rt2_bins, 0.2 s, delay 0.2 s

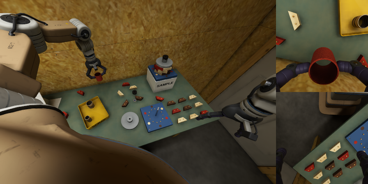R 357 -202 262, 0 0 -100, 0 100 0, 126, tips 0 -74 146, 0 74 147. L 399 530 195, 0 0 -100, -87 49 0, 39, tips 0 31 130, 0 -25 130. Base. Head 28 51. Camera 84 35 659, 55 29 -78, 47 -88 0

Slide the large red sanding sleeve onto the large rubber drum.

0 127 130 129 128 128 128 0 128 128 128 128 128 128 128 130 127 128 128 128 206 128 128 128 128 128 128 126 138 144 128 128
